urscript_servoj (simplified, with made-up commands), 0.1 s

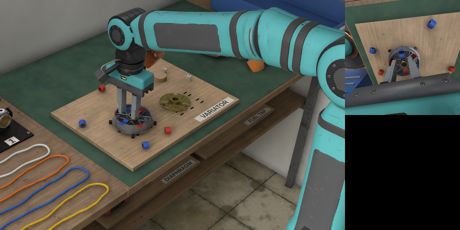R joints 3 -4 114 0 70 82, 593 -28 65, 0 0 -100, 100 9 0, 29. Camera -175 846 893, 48 -66 -58, -78 -63 7
servoj([0.0513, -0.0760, 1.9930, -0.0016, 1.2262, 1.4344])
rq_move(188)

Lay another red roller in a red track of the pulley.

servoj([0.0806, -0.1109, 2.0112, -0.0027, 1.2436, 1.1908])
